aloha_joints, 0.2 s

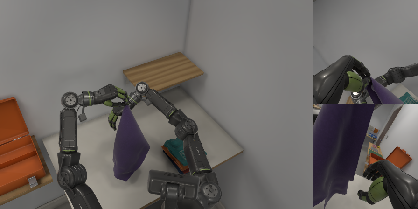R joints 102 22 -78 43 138 -90 -50, 557 -74 334, -21 30 -93, 9 95 29, 39, tips 15 20 124, 21 74 125, 4 74 125, -13 75 122, -28 77 110. L joints 109 6 -43 41 133 -83 -42, 465 -60 577, -16 -69 -71, 17 69 -71, 0, tips 15 -45 122, 22 -57 125, 4 -57 124, -13 -53 122, -28 -55 109. Torso joints 365. Base. Camera -324 329 1429, 59 -41 -70, -54 -84 5
[1.901, 0.105, -0.743, 0.724, 2.324, -1.451, -0.736, 0.00, 0.015, -0.045, 0.122, 0.022, -0.057, 0.125, 0.004, -0.057, 0.124, -0.013, -0.053, 0.122, -0.028, -0.055, 0.109, 1.778, 0.378, -1.361, 0.756, 2.416, -1.569, -0.875, 0.41, 0.015, 0.020, 0.124, 0.021, 0.074, 0.125, 0.004, 0.074, 0.125, -0.013, 0.075, 0.122, -0.028, 0.077, 0.110, 0.365, 0.000, 0.000, 0.000]

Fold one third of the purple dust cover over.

[1.902, 0.104, -0.743, 0.723, 2.324, -1.451, -0.736, 0.00, 0.017, -0.056, 0.116, 0.020, -0.048, 0.122, 0.004, -0.054, 0.123, -0.013, -0.053, 0.122, -0.028, -0.055, 0.109, 1.782, 0.374, -1.366, 0.758, 2.420, -1.587, -0.854, 0.41, 0.015, 0.019, 0.124, 0.021, 0.075, 0.125, 0.004, 0.074, 0.125, -0.013, 0.075, 0.122, -0.028, 0.078, 0.110, 0.365, 0.000, 0.000, 0.000]
